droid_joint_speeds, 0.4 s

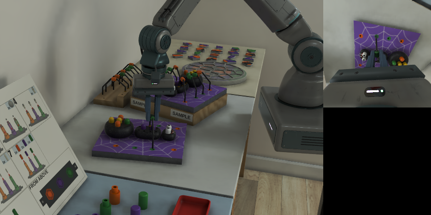R joints 4 42 40 101 -34 50 -50, 530 217 908, -1 0 -100, 98 20 -1, 12. Torso joints 520. Base. Camera 465 1450 1419, 3 -93 -36, -100 -5 5

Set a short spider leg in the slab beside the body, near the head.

[-0.03, 0.05, -0.04, 0.01, -0.04, -0.06, 0.03, 1.00, 0.000, 0.000, 0.000, 0.000]
